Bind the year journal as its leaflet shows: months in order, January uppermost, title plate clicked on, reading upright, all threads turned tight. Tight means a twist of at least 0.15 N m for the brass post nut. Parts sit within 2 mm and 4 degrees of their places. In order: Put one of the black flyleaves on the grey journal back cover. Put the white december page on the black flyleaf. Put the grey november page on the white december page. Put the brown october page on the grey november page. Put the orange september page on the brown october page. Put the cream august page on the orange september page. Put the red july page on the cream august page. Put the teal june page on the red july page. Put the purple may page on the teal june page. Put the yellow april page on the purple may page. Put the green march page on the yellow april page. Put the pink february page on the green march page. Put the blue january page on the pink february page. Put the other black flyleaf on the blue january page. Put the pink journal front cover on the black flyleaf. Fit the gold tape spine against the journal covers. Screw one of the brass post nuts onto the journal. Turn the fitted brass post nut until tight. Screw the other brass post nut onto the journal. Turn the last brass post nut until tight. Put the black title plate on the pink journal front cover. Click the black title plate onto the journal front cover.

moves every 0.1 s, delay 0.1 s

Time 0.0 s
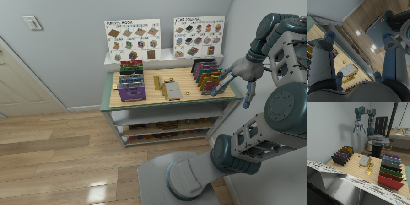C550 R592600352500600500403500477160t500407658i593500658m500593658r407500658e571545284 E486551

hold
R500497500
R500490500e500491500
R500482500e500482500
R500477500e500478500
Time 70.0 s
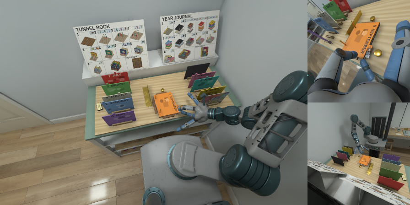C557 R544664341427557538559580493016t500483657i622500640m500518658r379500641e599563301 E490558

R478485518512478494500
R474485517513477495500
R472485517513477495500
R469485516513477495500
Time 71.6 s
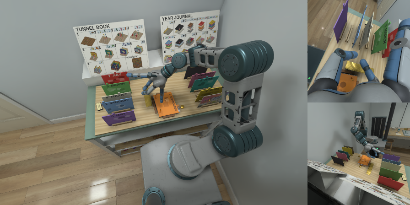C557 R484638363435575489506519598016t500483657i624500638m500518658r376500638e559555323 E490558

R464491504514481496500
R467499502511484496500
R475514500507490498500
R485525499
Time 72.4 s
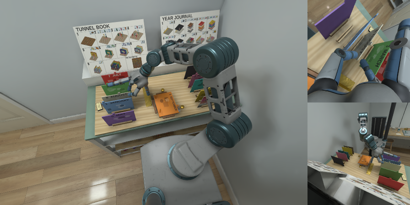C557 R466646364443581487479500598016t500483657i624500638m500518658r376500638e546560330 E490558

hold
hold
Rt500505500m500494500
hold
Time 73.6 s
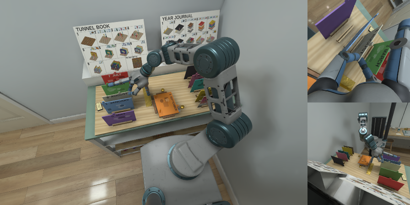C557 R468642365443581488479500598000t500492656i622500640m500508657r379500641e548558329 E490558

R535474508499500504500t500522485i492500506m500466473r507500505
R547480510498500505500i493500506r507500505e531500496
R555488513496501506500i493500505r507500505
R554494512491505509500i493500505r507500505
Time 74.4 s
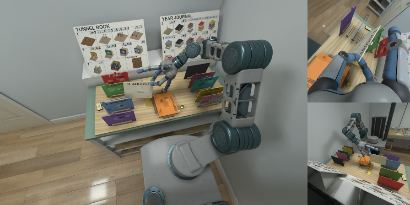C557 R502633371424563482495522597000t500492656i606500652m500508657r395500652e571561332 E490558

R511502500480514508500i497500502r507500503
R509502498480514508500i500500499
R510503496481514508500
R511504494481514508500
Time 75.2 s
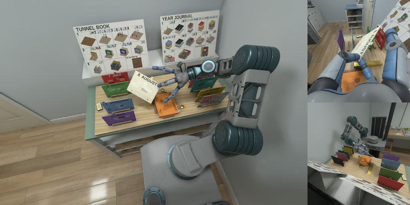C557 R513636366406534494522572566000t500492656i598500655m500508657r403500656e585567333 E490558

R527510481484517507500
R532512476484518506500
R534515474484518506500
R534516473485518506500
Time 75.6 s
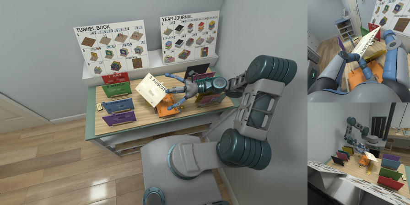C557 R525641357404525513528587539000t500492656i597500656m500508657r403500656e597571323 E490558

R533517474486518506500
R528518477486517506500
R522518480487514507500
R514517486490511507500
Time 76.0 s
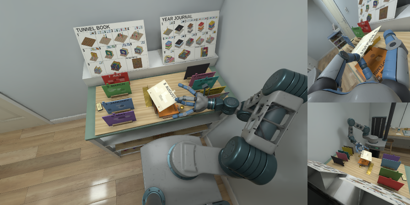C557 R538649347408520532526596514000t500492656i597500656m500508657r403500656e610578312 E490558

R508515490493509507500
R504509495496505504500
R501503498
hold
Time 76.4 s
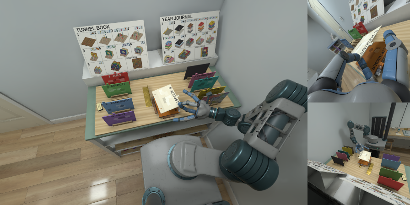C557 R540653345409517539520598505000t500492656i597500656m500508657r403500656e615584310 E490558

hold
R499503500500502500500
R499506499500505500500
R499507499501506500500
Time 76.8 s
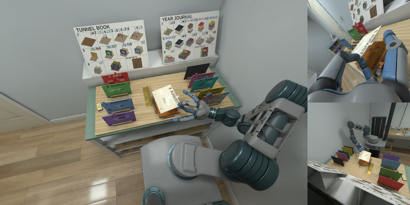C557 R540654345411517542521598505000t500492656i597500656m500508657r403500656e615586310 E490558

R499506499501505500500
R499506500
R499506500
R500505500
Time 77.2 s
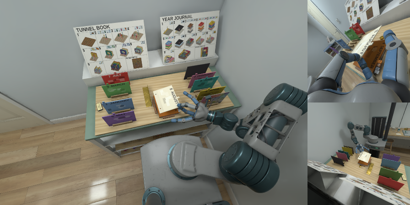C557 R539657345413516546521598504000t500492656i597500656m500508657r403500656e616589310 E490558

R500505500
R500505500
R500505500
hold
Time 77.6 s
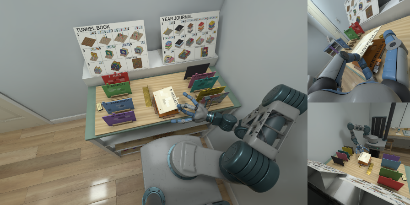C557 R539659345413516546521598504000t500492656i597500656m500508657r403500656e617591311 E490558

hold
hold
R500501500501501500500t500516490m500472480
R500503501t500512493m500478485
R500506501501500498500t500509495m500482489
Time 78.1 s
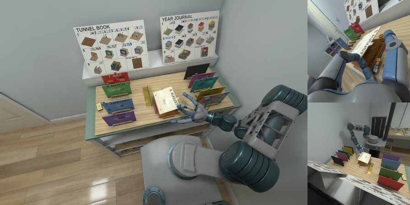C557 R539660345413516547521598505000t500492656i597500656m500508657r403500656e617593311 E490558

R501510501501500496500t500507496m500485491e497501499
R500511500501500495500t500506497m500488493e496503497
R500511499501500496500t500505498m500490494
R500507500501500497500t500505498m500491495
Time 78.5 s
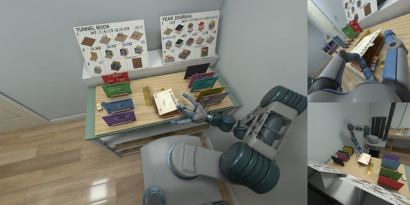C557 R539663345414520547526596506000t500491657i597500656m500508657r403500656e616593311 E490558

Rt500504498i501500500m500492495r499500500
Ri502500499m500492496r498500499
Ri503500499r497500498
Rt500503499m500494497
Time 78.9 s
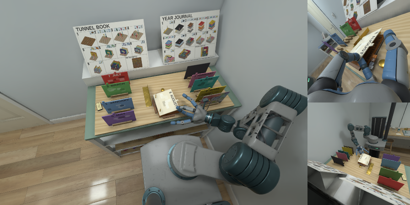C557 R539664345414521547528596507000t500491657i598500655m500508657r402500656e616593311 E490558

R500499500499500498500t500501500i500500501m500498499r500500501
R500499500498500496500t500499500i498500501m500501500r502500501
R499500500495500492500t500497500m500503500
R500500500493500488500t500495499m500505499e480462495
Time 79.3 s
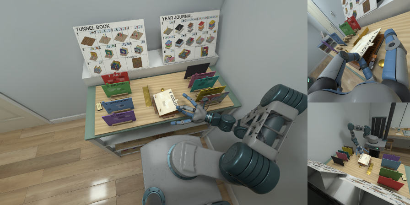C557 R539664345415526546532595505001t500490658i598500656m500510658r401500656e614587311 E490558

R503499498493500486500t500492500i513500493m500508499r487500493
R506499496494500487500t500495500i517500490m500506500r485500491e479462483
R508499495494500489500i518500489r485500491e480468482
R509498494495500491500i514500490r488500491e485474482
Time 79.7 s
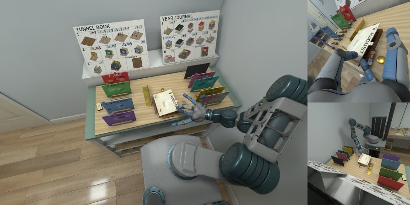C557 R541665344422546543549587496015t500483657i609500650m500517657r391500650e604571305 E490558

R508498494495500492500i511500491r487500490e485476481
R505496498497498492500i508500493
R491489512504490493500r493500494
R477482527510482495500
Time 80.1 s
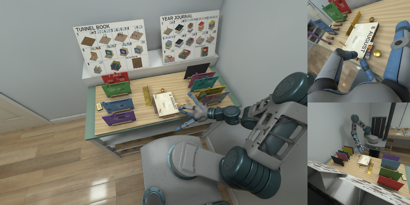C557 R544663343427557539559581493016t500483657i622500640m500518658r378500640e598563301 E490558

R469480535513478496500
R466479535514478496500i501500499
R463480534515478496500
R461481534515478496500e476500524
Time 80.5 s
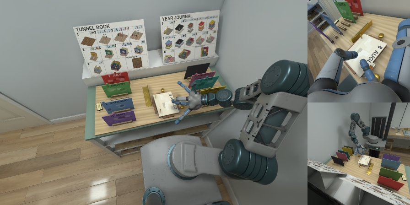C557 R530655356421556525561574527016t500483657i624500638m500518658r376500638e588560312 E490558

R460482534514478496500e476501525
R459482533514479495500e475501525
R457483532514479495500e475503526
R456484532514479494500
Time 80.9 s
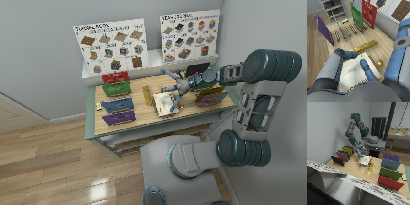C557 R513646371419558510551561561016t500483657i624500638m500518658r376500638e577560323 E490558

R456485532515479494500
R456486532515479494500
R457486531515479494500
R457486530515479494500
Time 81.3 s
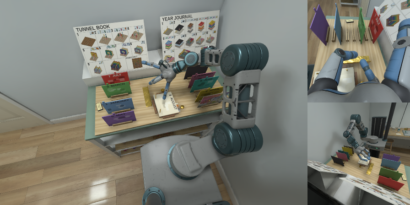C557 R495641384424565497532541585016t500483657i624500638m500518658r376500638e565564337 E490558

R457487529515479494500
R456488529515479494500
R457490528515480494500
R457493527515480494500
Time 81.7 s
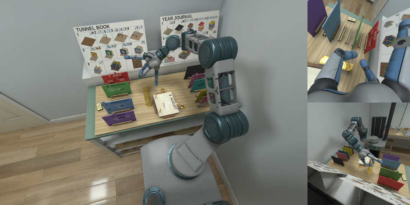C557 R476636397433573489505519598016t500483657i624500638m500518658r376500638e549569352 E490558

R459498524514482495500
R462505521512484495500e460522526
R473517512507491497500
R484527503503497499500
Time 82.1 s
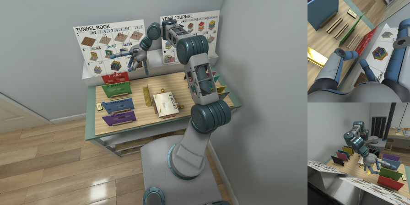C557 R460636406442581487479501598016t500483657i624500638m500518658r376500638e534577363 E490558

R492525498
R495519498
R497511499
hold
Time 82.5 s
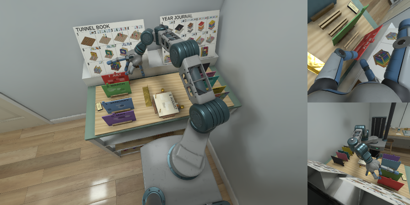C557 R456646406443581487478500598016t500483657i624500638m500518658r376500638e532581363 E490558

R501500500
hold
Rt500505500m500495500
hold
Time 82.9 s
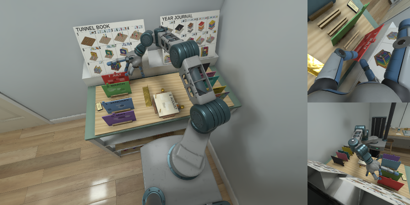C557 R456646406443581488479500598014t500484657i624500638m500517658r376500638e532581363 E490558

Rm500494500
Rt500505500m500494500
Rt500505500m500494500
Rt500505500m500494500
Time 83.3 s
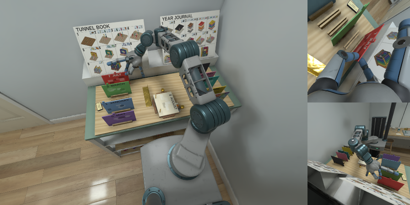C557 R456646406443581488479500598001t500490658i624500638m500510658r376500638e532581363 E490558

R501499500t500501500m500498499
R505490501t500509494i498500502m500485490r503500503
R511480503t500517488i496500504m500472480r507500506
R522472505500500501500t500523483i493500506m500465472
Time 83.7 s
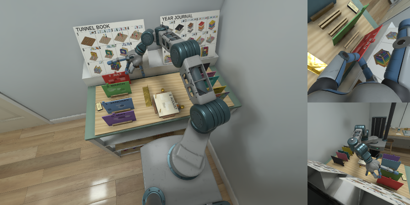C557 R459642407443581488479500598000t500492657i623500639m500508657r378500640e534579363 E490558

R533471507499500503500t500522485i493500505m500467474r507500506
R546475509498501504500i493500505r507500505
R554481507496503506500i493500505m500467474r507500505
R555489498492507509500i493500505r507500505
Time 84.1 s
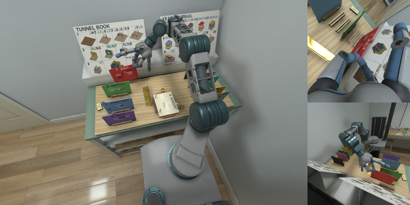C557 R477631410438577487481501598000t500493656i615500645m500508657r387500647e545574363 E490558

R551495487488512512500i493500505r507500505
R543499480486515513500i493500505r507500505
R535500477486517513500i493500504
R528502476485517512500t500521486i493500504r501500501
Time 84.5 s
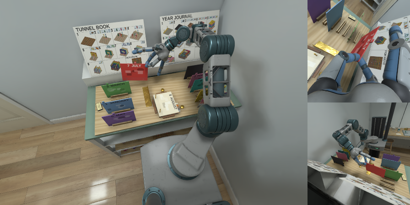C557 R495630402422562490501517598000t500493656i607500651m500508657r394500652e564569354 E490558

R525503475485516512500i492500504r497500498
R523504475485516512500
R523504473485517512500i495500503
R524505472485517511500
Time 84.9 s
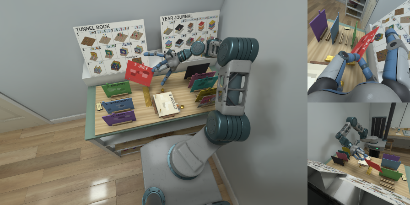C557 R504631391411546499520540589000t500492656i599500655m500508657r392500651e575566343 E490558

R525506471485516511500
R525507469484516511500
R526509467484516510500
R528510464483516509500
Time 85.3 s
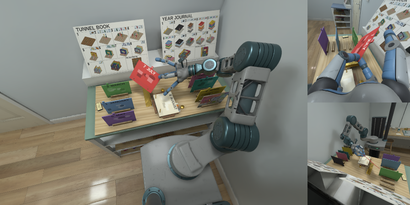C557 R515634379406532514532563571000t500492656i598500656m500508657r391500651e586564333 E490558

R530512461482515508500
R532515458481514507500
R533518456481513507500e532508471
R532521457480513507500e533513471
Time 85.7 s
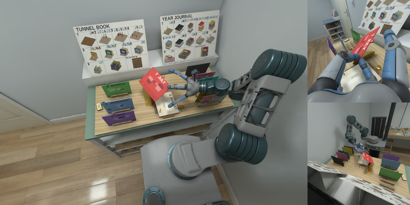C557 R528640361408527527537583543000t500492656i598500656m500508657r391500651e598566321 E490558

R529522460480512508500e534517475
R522521468482510510500e533524483
R516520476485508511500
R510517484488507510500
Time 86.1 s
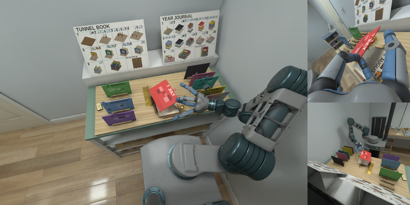C557 R538649347409522536528595514000t500492656i598500656m500508657r391500651e612576313 E490558

R505514490491505509500
R502508495495503505500
hold
hold
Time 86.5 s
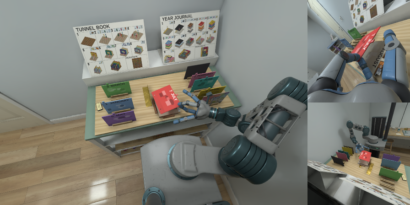C557 R540652344410517540520598504000t500492656i598500656m500508657r391500651e617583312 E490558

hold
R499503501501502500500
R499506500502505500500
R499507500502506500500m500466473
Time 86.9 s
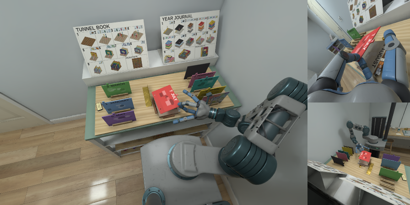C557 R539654345411517543521598505000t500492656i598500656m500508657r391500651e618585312 E490558

R499506500502506500500
R499506500
R500506500
R501505500
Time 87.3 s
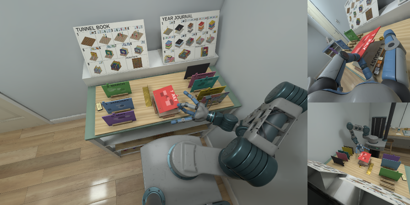C557 R539656345414516548521598506000t500492656i598500656m500508657r391500651e619590312 E490558

R500505500
R500505500
R500505500
hold
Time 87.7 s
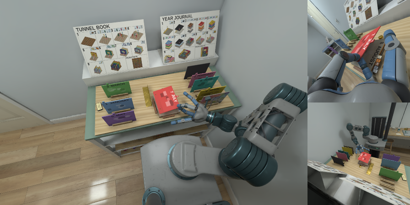C557 R539659345414516548521598505000t500492656i598500656m500508657r391500651e620592313 E490558

hold
hold
R500501500500501500500t500516490i499500500m500472480
R501502500t500511493m500478485
R501505500500500498500t500509496m500482489
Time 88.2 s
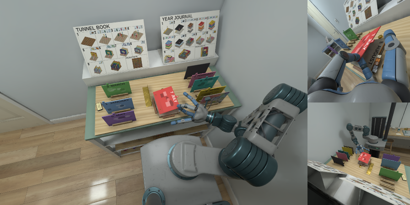C557 R539659345414516548521598505000t500492656i597500656m500508657r391500651e620593313 E490558

R501509500501500496500t500507496m500485491
R500510500501500496500t500506497m500488493
R500509500501500496500t500505497m500490494
R500506500501500497500t500504498m500491495
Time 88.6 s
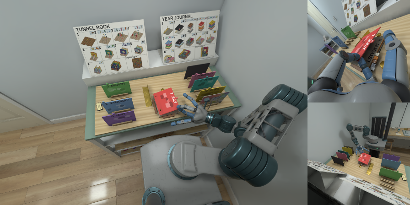C557 R540663345415520548526596506000t500491657i597500656m500508657r391500651e619593313 E490558

Ri501500500m500492495r499500499
Ri502500499m500492496
Rt500504498i504500498m500493496r498500498
Rt500503499i503500499m500494497
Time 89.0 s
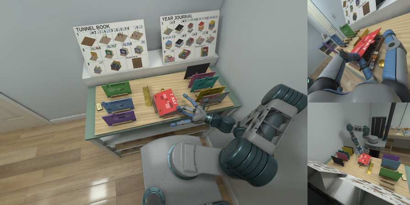C557 R540664345415521549528596507000t500491657i598500655m500509657r391500650e619594313 E490558

R500499500499500498500t500501500i500500501m500498499r499500500
R500499500498500496500t500499500i498500501m500501500r501500501
R499499500495500492500t500497500i497500501m500503500e484473496
R500499500493500488500t500495499m500505499
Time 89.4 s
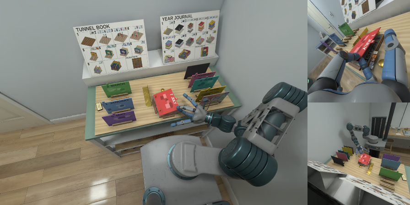C557 R539664345417528548534594503002t500489657i598500656m500510658r390500650e616587313 E490558

R502499498493500486500t500492500i512500493m500508499r493500495e473455489
R505500496493500487500t500495500i517500490m500506500r493500495
R508499494494500489500i520500487e479466482
R508498493495500491500i516500488r494500495e483471480
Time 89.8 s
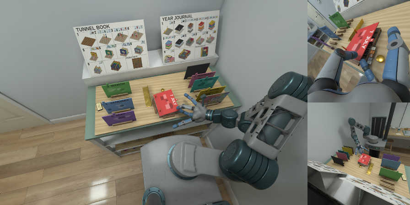C557 R542664343424548544550586494015t500483657i612500648m500517657r385500646e607571307 E490558

R508497493495500492500r494500495e484475482
R507494496496498492500i506500495r494500495e482475482
R506483507500490489500i503500498r495500495e472470477
R505470517505482487500i502500499r496500496e469470476
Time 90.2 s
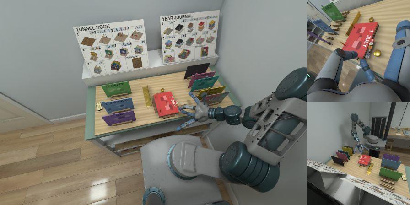C557 R545661342429559538562579494016t500483657i622500640m500518657r379500641e598559299 E490558

R505465522507478486500i502500499e473474481
R506468523507477485500
R509472523507477485500i501500499
R510475522507477485500
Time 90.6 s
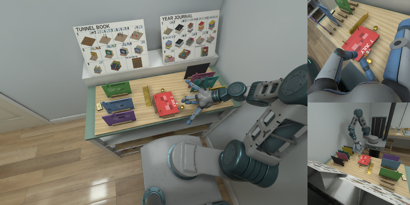C557 R548647351433571521574562524016t500483657i624500638m500518657r376500638e588550293 E490558

R512479520507478484500
R513483519507478484500
R515486519506479484500
R517489519506479483500
